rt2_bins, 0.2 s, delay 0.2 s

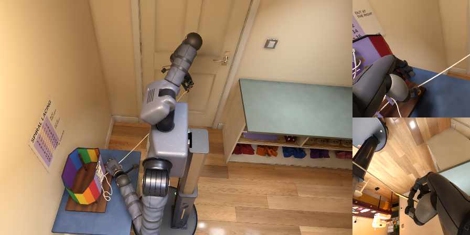R -86 -496 414, -48 86 -20, -21 -33 -92, 0, tips 18 36 106, 20 50 107, 7 44 68, -10 41 61, -22 40 55. L 326 -77 166, 6 -50 -87, -73 57 -38, 26, tips 15 -26 124, 21 -67 125, 4 -68 125, -12 -68 122, -28 -70 109. Base. Camera 46 649 1600, -4 -61 -79, -100 -3 7

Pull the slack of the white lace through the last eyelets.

0 128 128 128 128 128 128 255 128 128 128 128 128 128 128 128 128 128 128 128 128 128 128 128 122 116 128 126 129 184 128 128 128 128 128 128 128 128 128 128 128 128 128 128 128 128 128 128
